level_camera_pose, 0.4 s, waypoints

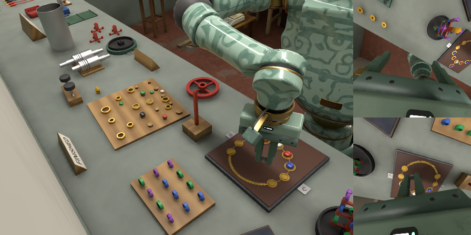R 148 494 414, 0 100 0, -91 0 42, 13. L 437 363 289, 0 100 0, -82 0 57, 110. Base. Camera 1450, -6 66 75, 100 8 0
R537623353500600500409500542013 L609591322500600500418500557110 B500500500

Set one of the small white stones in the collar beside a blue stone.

R551633354500600500408500539008
